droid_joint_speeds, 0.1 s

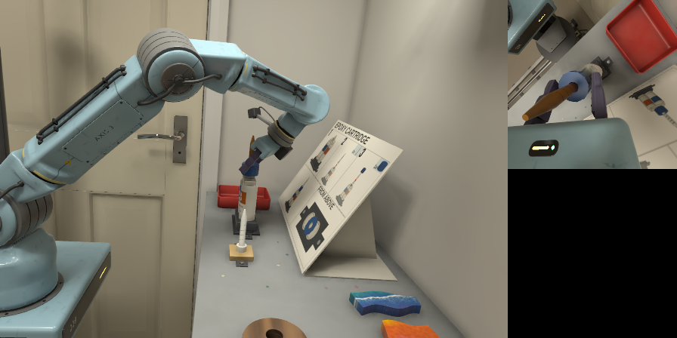R joints 9 42 40 74 -33 114 19, 534 187 1008, -52 29 -81, 49 87 0, 52. Torso joints 427. Camera 434 -650 1222, 11 96 -26, 99 -9 9

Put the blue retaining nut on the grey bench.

[0.21, -0.46, -0.36, 0.64, 1.32, -1.36, 1.41, 0.28, 0.000]
